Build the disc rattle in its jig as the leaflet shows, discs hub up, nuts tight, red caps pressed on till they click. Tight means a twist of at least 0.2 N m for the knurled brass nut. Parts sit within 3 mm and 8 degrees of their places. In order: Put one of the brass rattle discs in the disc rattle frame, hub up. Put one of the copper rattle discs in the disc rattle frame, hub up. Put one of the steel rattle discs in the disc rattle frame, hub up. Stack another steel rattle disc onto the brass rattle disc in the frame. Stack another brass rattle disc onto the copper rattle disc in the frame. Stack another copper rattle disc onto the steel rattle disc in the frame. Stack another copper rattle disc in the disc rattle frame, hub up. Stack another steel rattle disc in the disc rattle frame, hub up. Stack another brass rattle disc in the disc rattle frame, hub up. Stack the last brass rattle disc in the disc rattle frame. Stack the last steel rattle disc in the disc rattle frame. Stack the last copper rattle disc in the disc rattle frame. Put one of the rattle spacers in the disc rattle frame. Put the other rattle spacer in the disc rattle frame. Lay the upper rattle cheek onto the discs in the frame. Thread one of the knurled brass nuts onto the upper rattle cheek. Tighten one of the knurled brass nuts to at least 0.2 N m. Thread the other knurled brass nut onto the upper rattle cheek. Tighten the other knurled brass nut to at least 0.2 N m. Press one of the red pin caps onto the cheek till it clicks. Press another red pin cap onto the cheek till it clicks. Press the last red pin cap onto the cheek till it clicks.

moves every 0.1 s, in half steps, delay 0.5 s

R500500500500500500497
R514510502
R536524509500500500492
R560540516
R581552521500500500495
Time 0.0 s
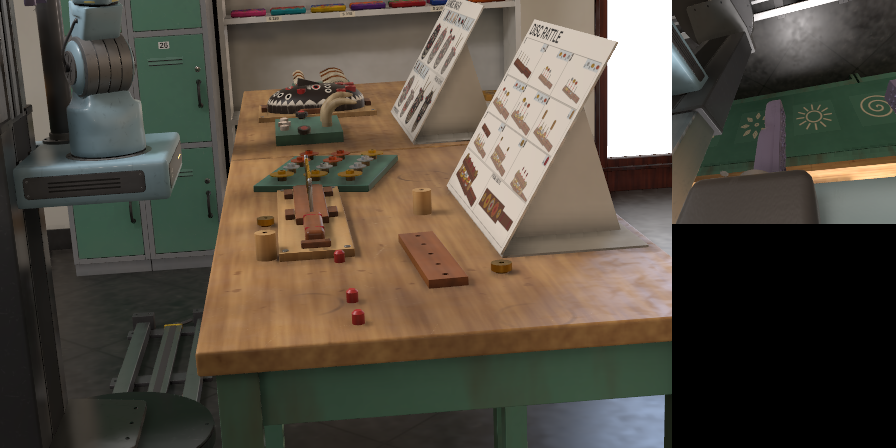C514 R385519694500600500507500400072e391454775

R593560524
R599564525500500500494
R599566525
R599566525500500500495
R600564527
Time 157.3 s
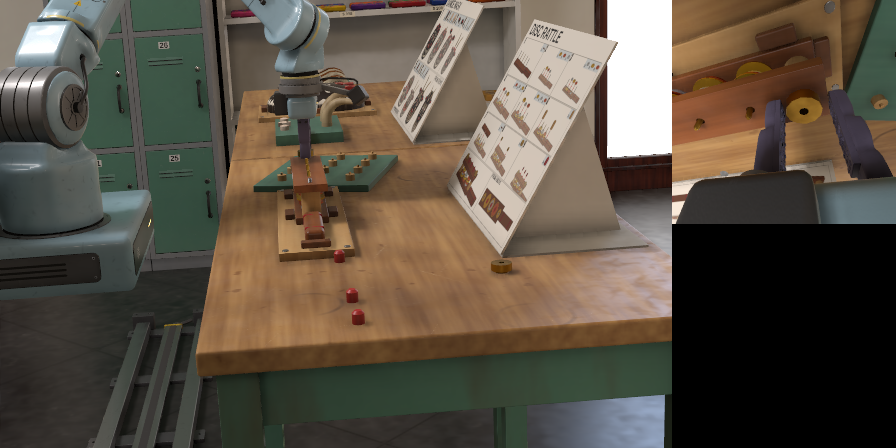C514 R484584688500600500491500600033e426483716

R503500515500386500500
R500500514498384501500
R496500515498386501500
R493500515500386500500
R488500511501384502500
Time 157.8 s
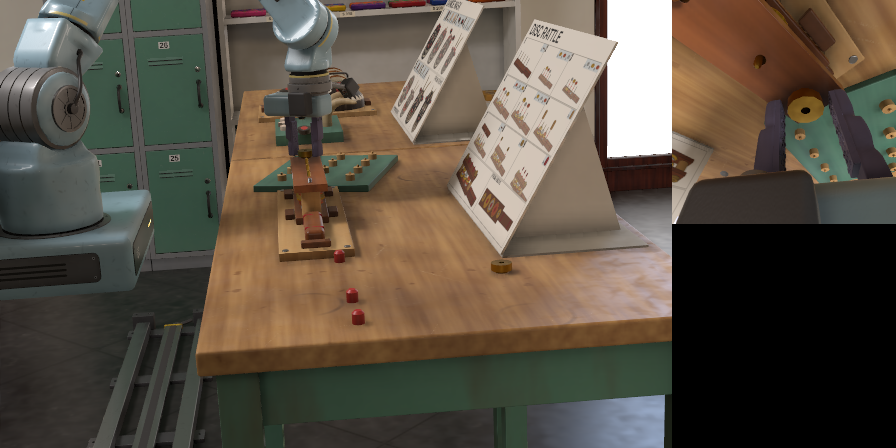C514 R487584691500600500404500530033e432474699

R487500509500386500500
R485500506500386500500
R483500504498386501500
R484500499500384500500
R485500496500384500500
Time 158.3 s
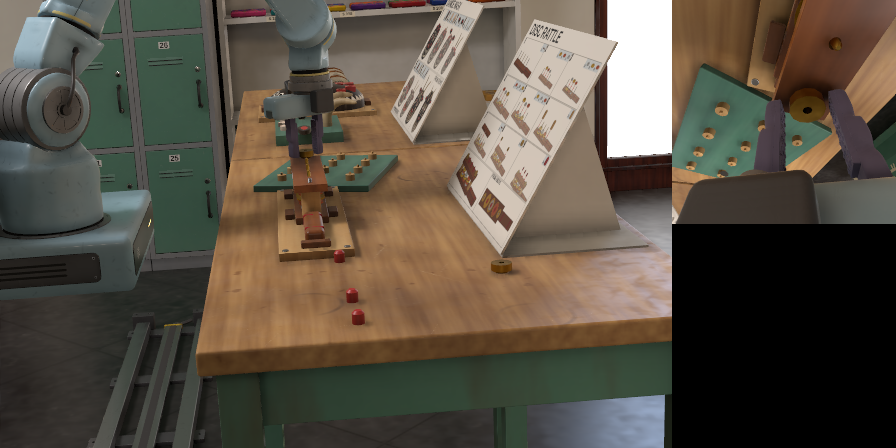C514 R487584695500600500430500429033e435470688

R487498492500384500500
R486500490500386500500
R489500488500386500500
R492500486500386500500
R496500483500384500500
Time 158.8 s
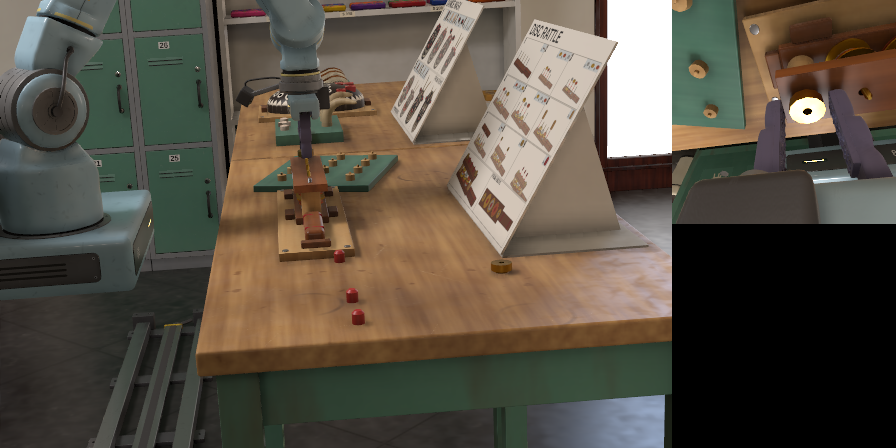C514 R483584695500600500531500405033e437467678

R500500483500384500500
R504500485500384500500e513502466
R507500485500386500500
R508500487500386500500
R512500489500384503500
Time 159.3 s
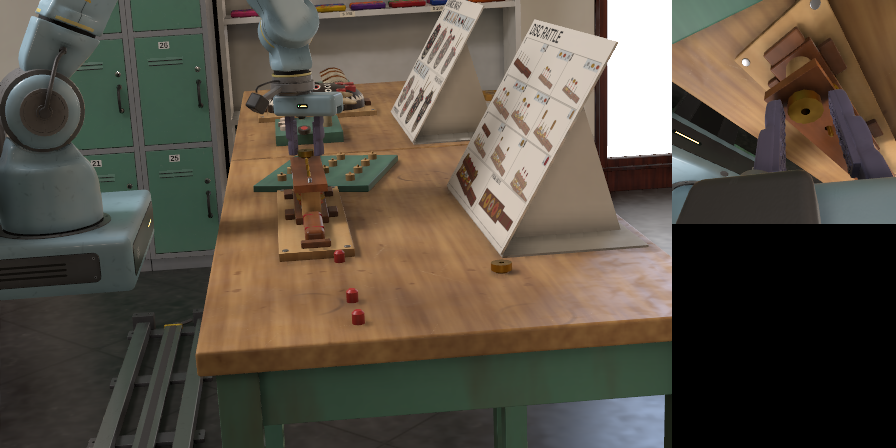C514 R480584692500600500599500483033e440466667

R514500492500386503500
R517500496500386500500
R513500498500394500500
R513500501501410502495
R510500503501442502500
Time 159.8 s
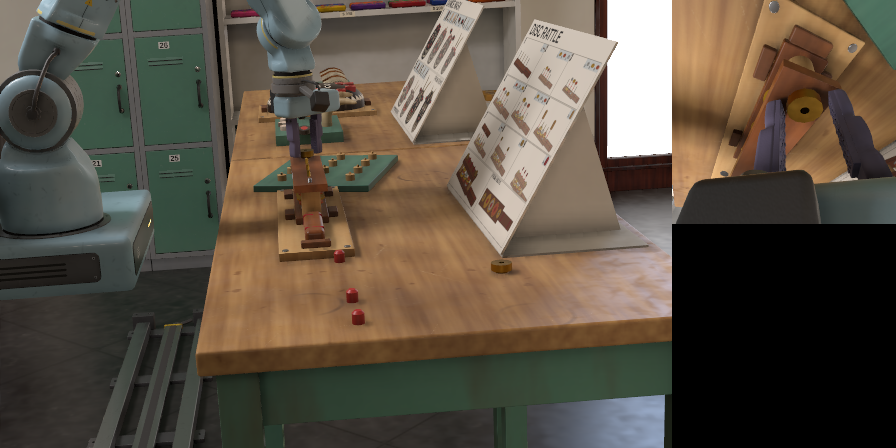C514 R481584689500600500561500580033e445467657

R502502503500470500500
R501502504500480500500
R501500504500484500472
R500500503500490500500
hold
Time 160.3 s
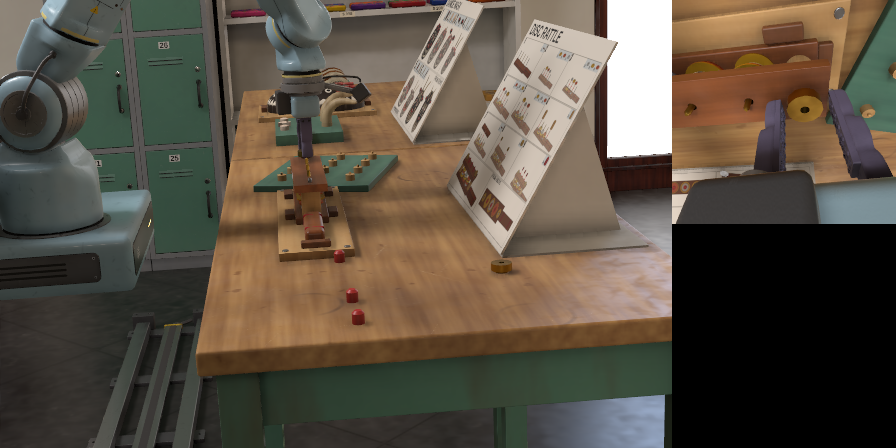C514 R485584688500600500471500596028e450470648

hold
R499500498500508500500
R496500498500532500500
R493500497500562500500
R490500500500590500500
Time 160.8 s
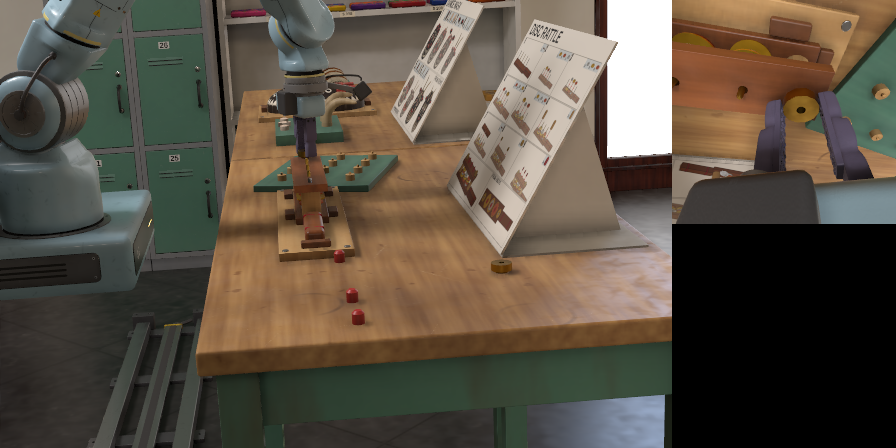C514 R485584689500600500457500590025e451471648

R488500501500608500500
R488500504500614500500
R489500508500616500500
R490500510499616498500e476490546
R493500510499616498500e478492548
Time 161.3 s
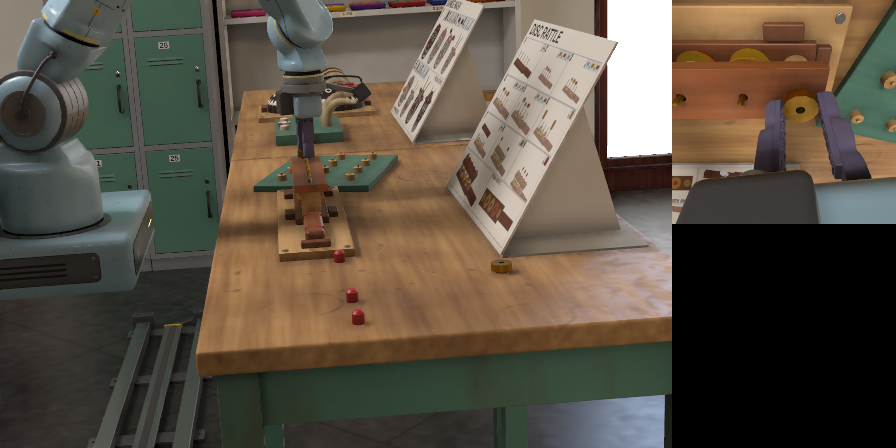C514 R484584689500600500480500598025e449470650

R495500513500614500500e483494544
R498500514500616500500
R500500514500616500500
R503500515500616500500
R508500514500616500500
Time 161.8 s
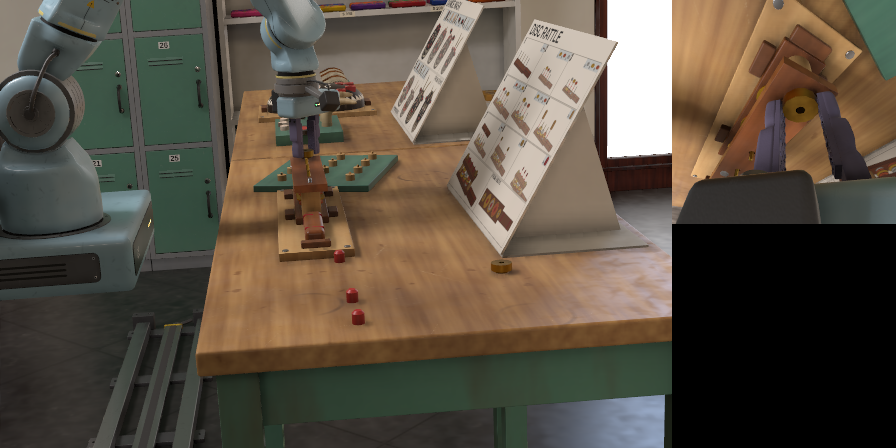C514 R481584690500600500582500558024e443466662

R509500513499616498500
R511500509499616498500
R513500508499616498500
R513500505500616500500
R514500502500616500500
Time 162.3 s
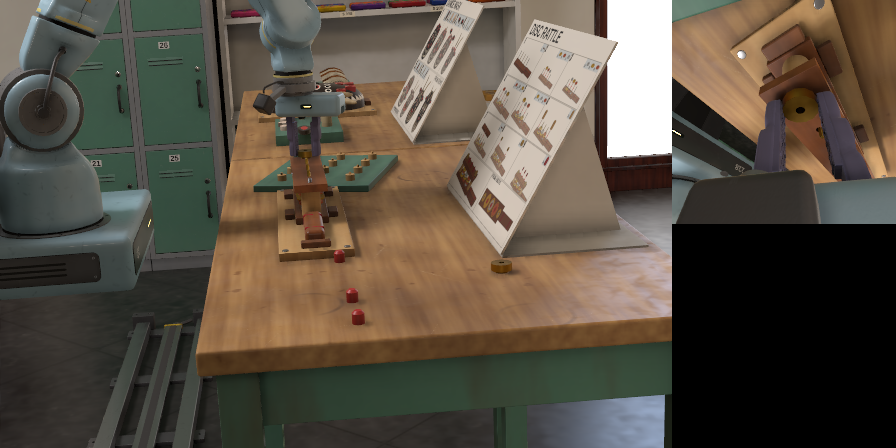C514 R481584693499600500589500454024e439466672

R514500500499616498500
R512500496499616498500
R513502494500616500500
R510502490500616500500e488516545
R507502490500616500500
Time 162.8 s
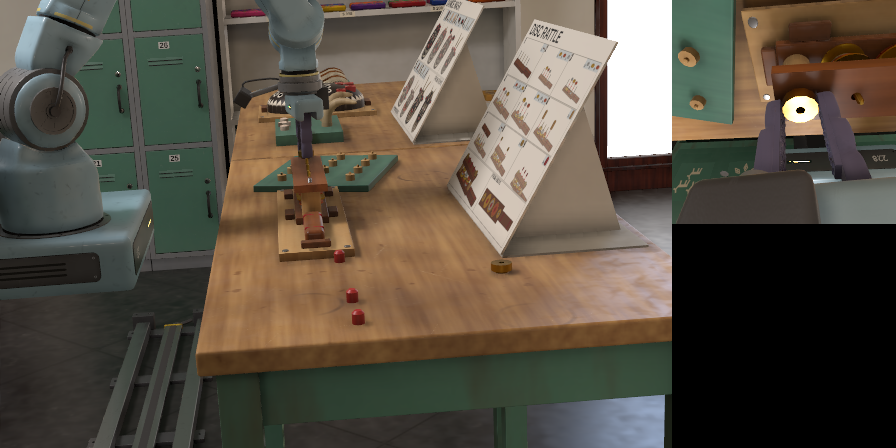C514 R483584695499600500511500401024e437467680

R505502489500616500500
R501502487500616500500
R499502488500616500500
R496502488500616500500
R493502490500616500500
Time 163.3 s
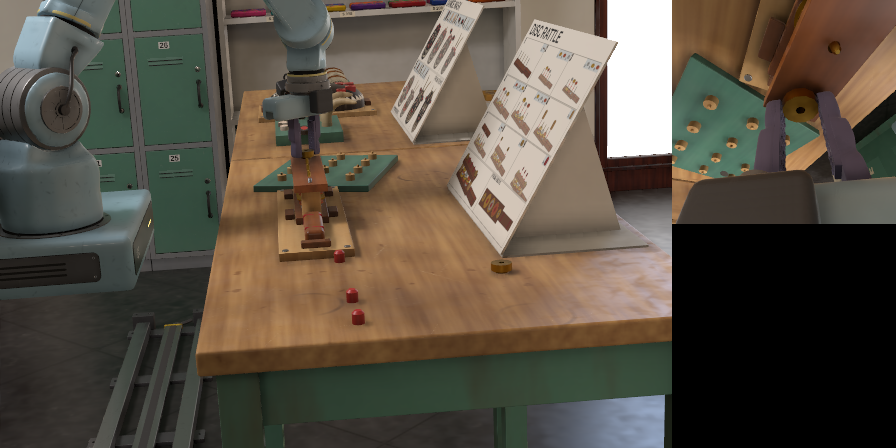C514 R486584693500600500411500454024e433471693

R491502491500616500500
R488502494500614500500
R488502496500614500500
R487502499500612500500
R490502503500594500500
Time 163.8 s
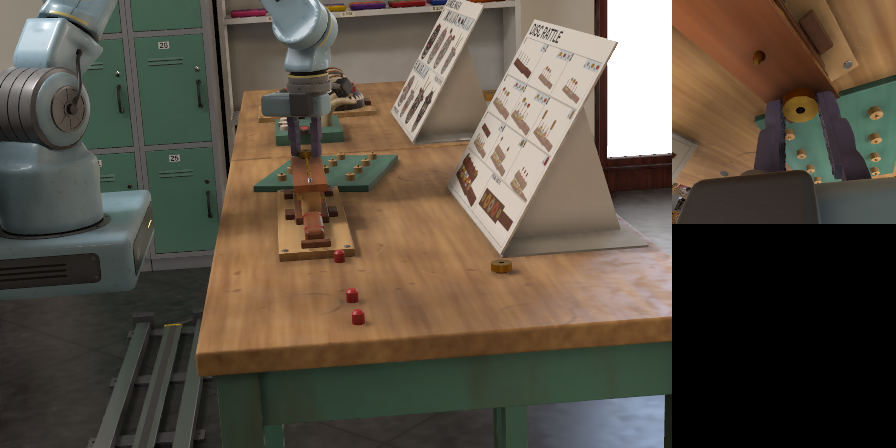C514 R486584690500600500413500549024e431475703

R491502504500570500500
R495502503500538500500
hold
hold
R500500500500500500500
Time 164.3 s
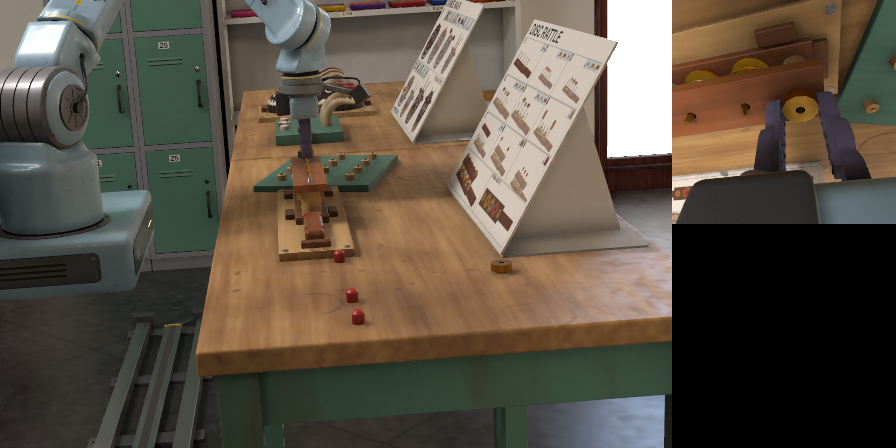C514 R484584688500600500511500599024e425486720

hold
hold
hold
R500500500500498500510
R500500500500500500508
R500500500500500500500
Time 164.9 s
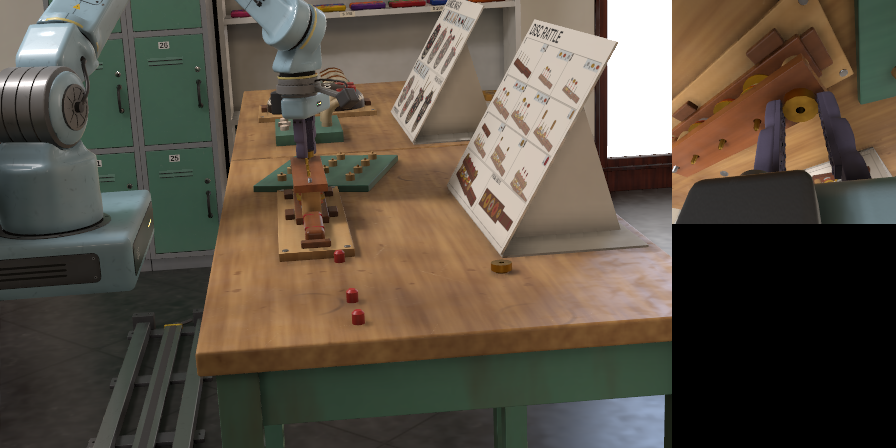C514 R483584688501600500536500593024e424488722

hold
R501500502500498500500
R500500500500484500500
R502500496501468502500
R507500495501442502500
R510500497500418500500
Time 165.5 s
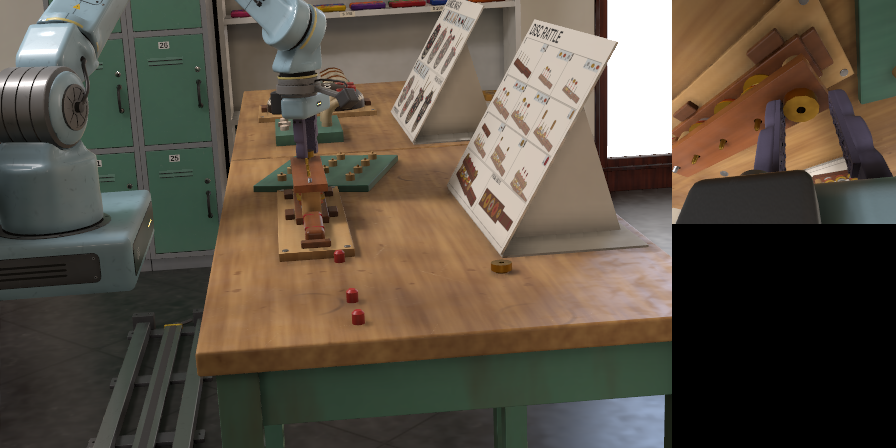C514 R483584688501600500535500593033e424488722

R511500502500402500500
R515500504500390500500
R515500507500386500500
R511500509500384500500
R509498513500384500500
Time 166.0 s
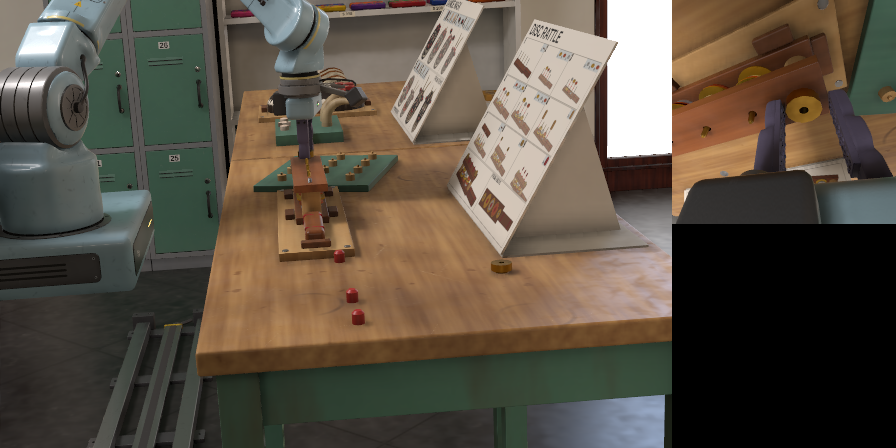C514 R484584688500600500503500600033e425485718

R508498514500386500500
R503500515500384500500
R499500516500384500500
R496500515500384500500
R493500515500384500500
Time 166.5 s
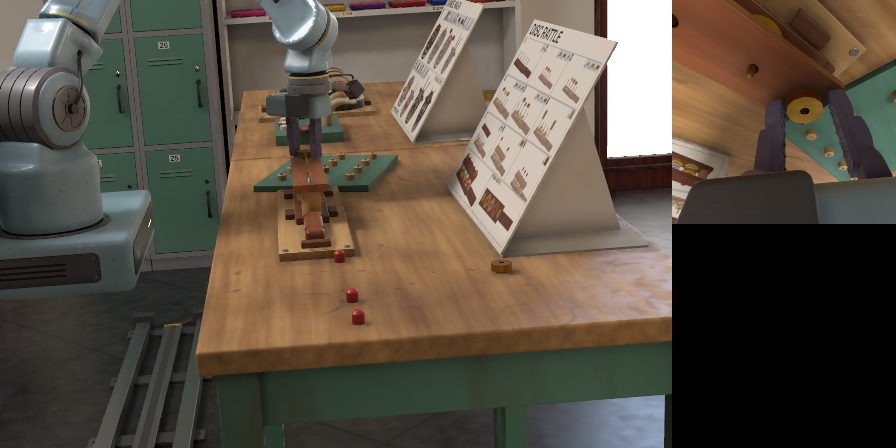C514 R487584690500600500410500544033e431475702

R491500511500384500500
R487500509498384501500
R486500508498384501500
R483500504500384500500
R484498499500386500500
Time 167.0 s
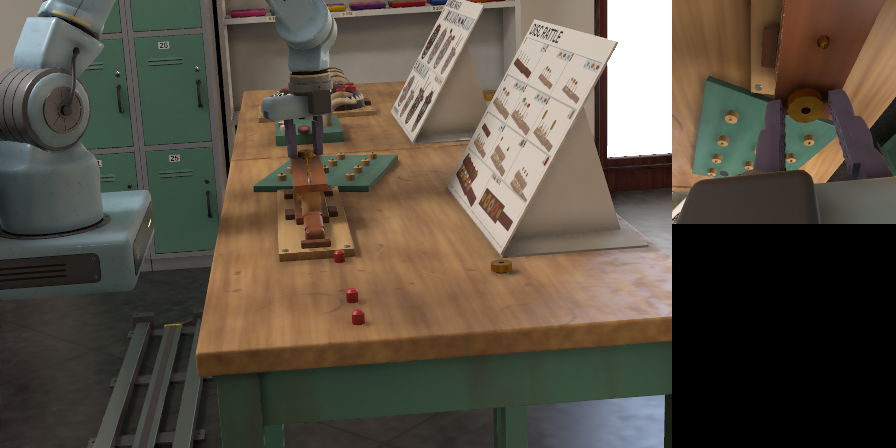C514 R487584694500600500420500440033e435470690

R485500496500384500500
R487500495500384500500
R486500490500386500500
R489500488500384500500
R492500486500384500500
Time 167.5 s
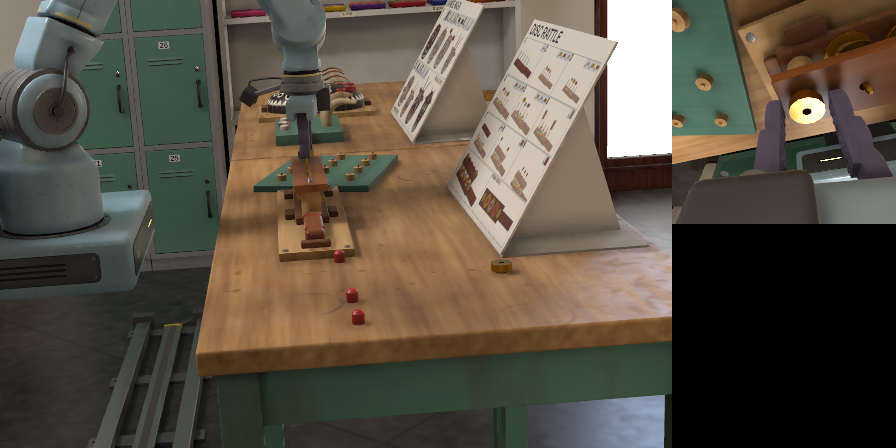C514 R483584695500600500517500401033e437467680

R496500483498384501500
R498500484500384500500
R504500485501386502500e513502464
R506500484501386502500
R508500487500384500500
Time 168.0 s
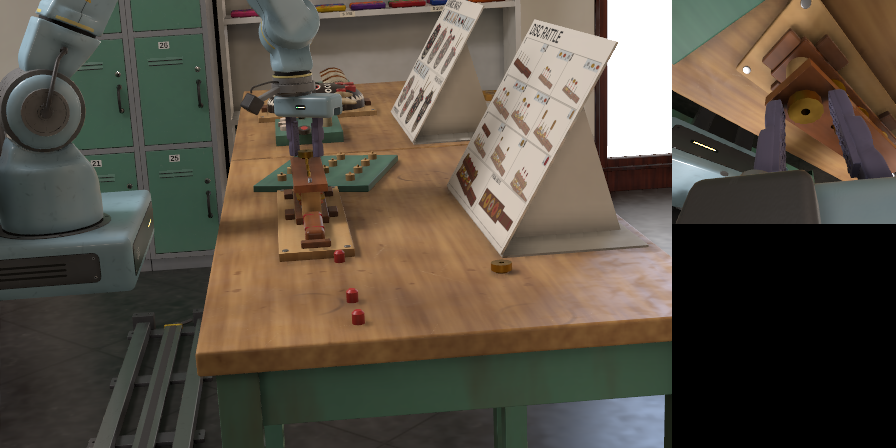C514 R480584693500600500595500470033e440466669

R511500487500384500500
R513500494500392500500
R514500495500406500495
R509500499500434500500
R504500502501464502500
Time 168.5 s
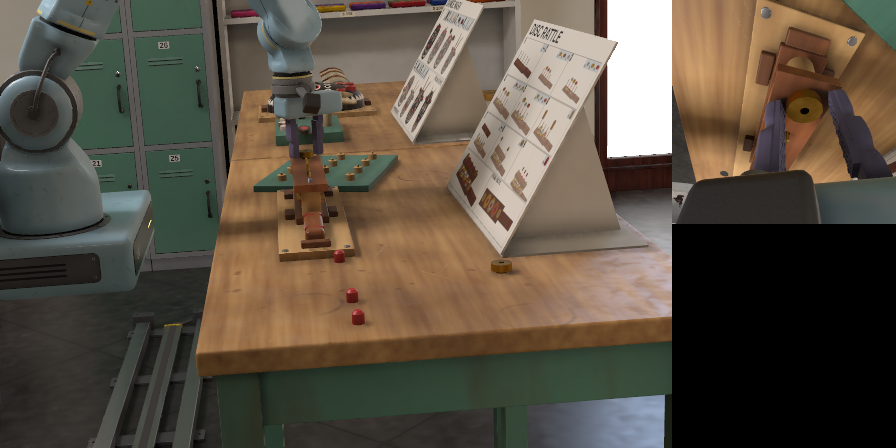C514 R481584689500600500578500562033e443466661

R502500503500478503500
R502500503500484500472
R502500503500490500500
hold
hold
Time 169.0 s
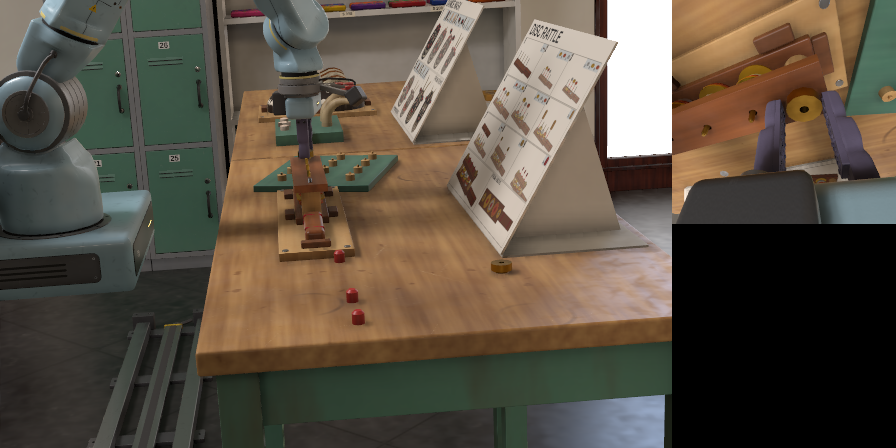C514 R483584688500600500505500600028e448469652

hold
hold
R497500500500530500500
R494502502500562500500
R491502504499590498500
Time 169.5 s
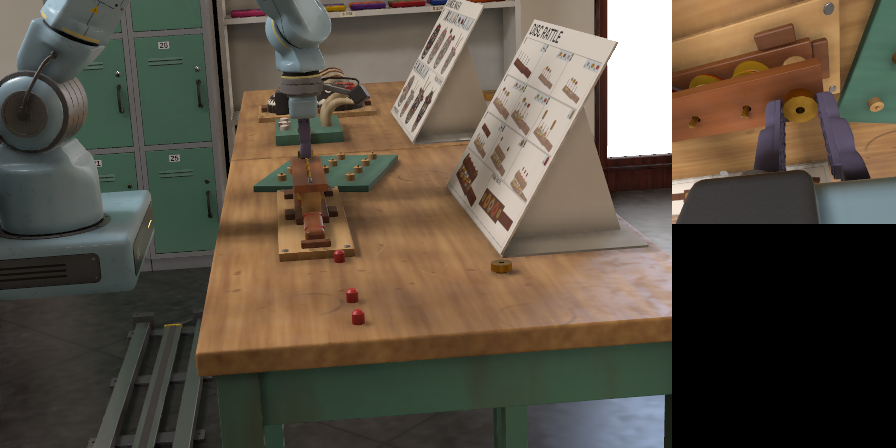C514 R484584689500600500497500600024e449470651

R490502507499608498500
R491502509500616500500
R493502510500616500500
R494502512500618500500
R498502514500618500500
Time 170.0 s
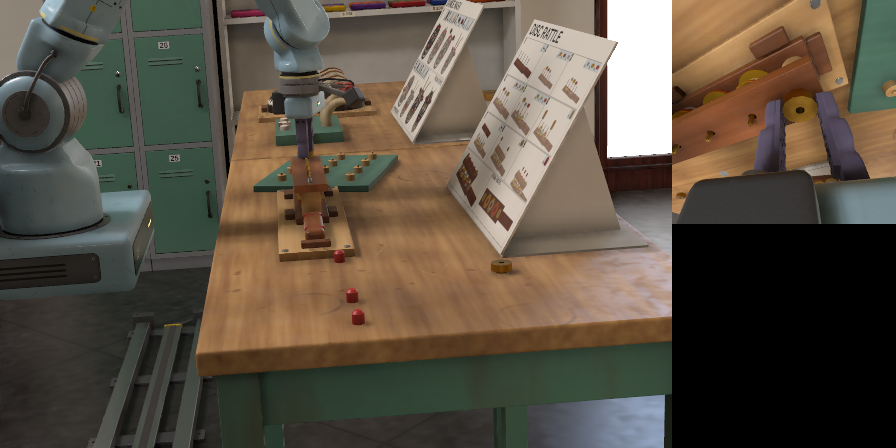C514 R483584689500600500537500593024e446468655

R500502514499618498500
R503502515499618498500e484500550
R505502514500618500500e486502546
R508502511500618500500e489504543
R510502510500618500500
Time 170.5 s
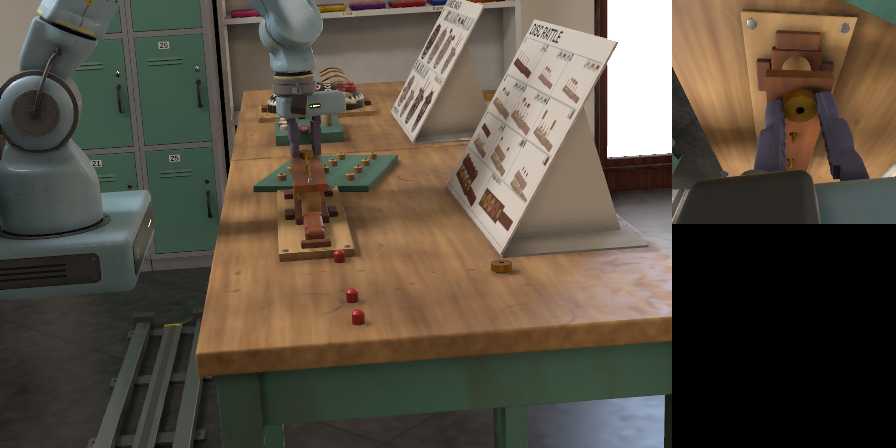C514 R481584691500600500599500510024e442466665

R510504507500618500500
R512504506500618500500
R512504504500616500500
R513504501500608500500
R512504499500596500500
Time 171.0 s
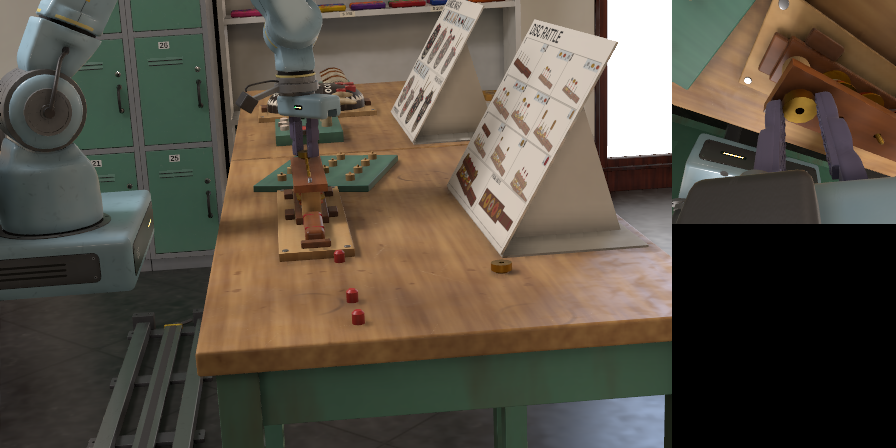C514 R482584694500600500554500416023e438467676

R509504499500582500500
R508504497500568500500
R506504498500562500500
R506504498500562500500
R505504497500562500500
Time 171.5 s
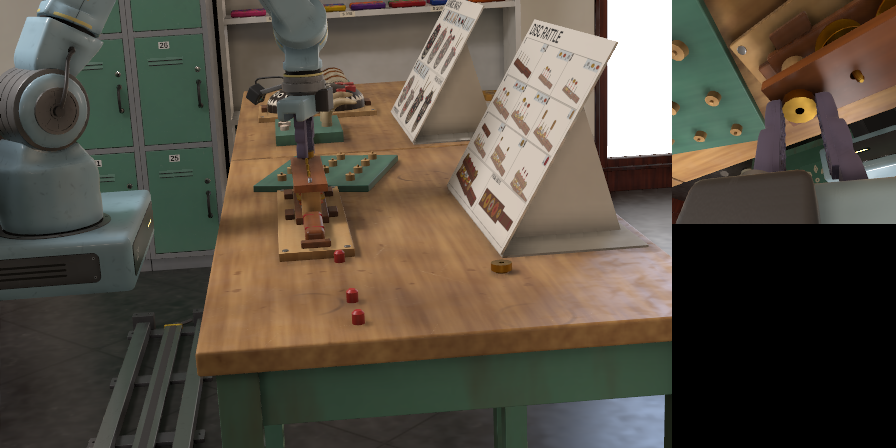C514 R485584694500600500456500410023e436469686

R505504497500560500500
R500500503500476500500
hold
hold
hold
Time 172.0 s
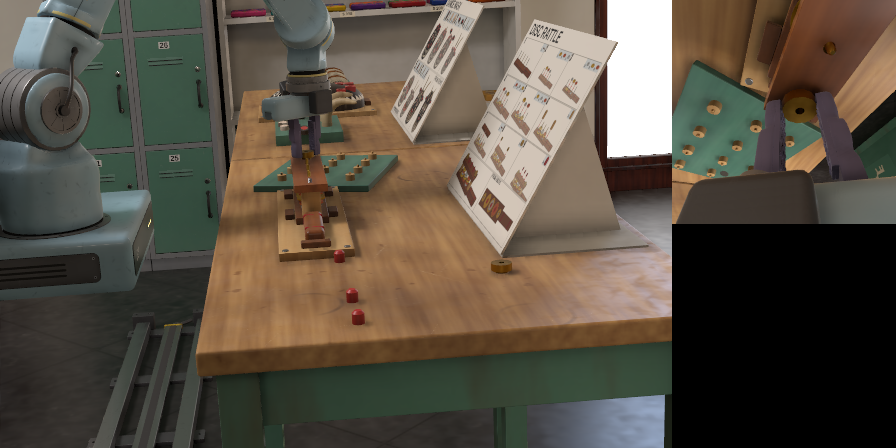C514 R486584693499600500416499446023e435470690

hold
R503500498500528500500
R504500495500554497500
R502500496500542497500
R502500499500518500500
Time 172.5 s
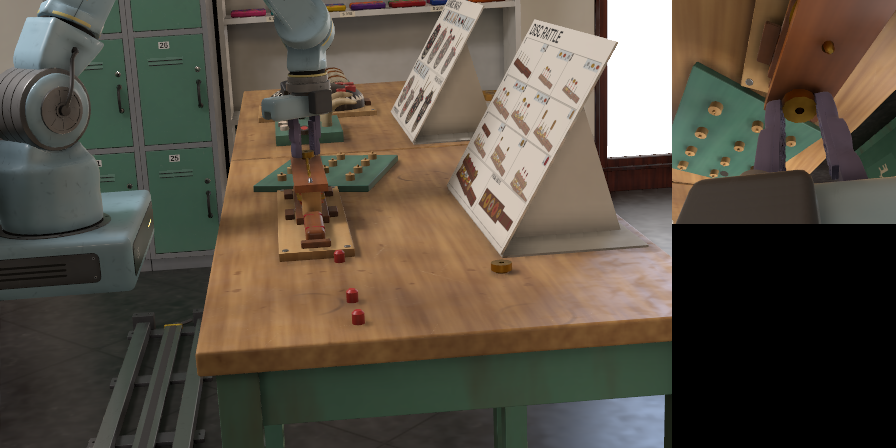C514 R486584693499600500418499442023e435470690

R500500500500506500500
hold
hold
R501500502500502500510
R501500502500502500509
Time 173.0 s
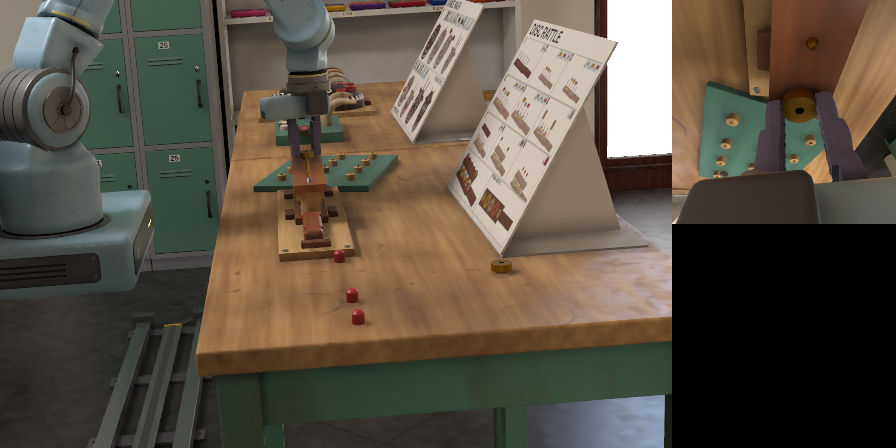C514 R486584693500600500407500465023e434471692

R500500500
hold
hold
hold
R504482499500498500500
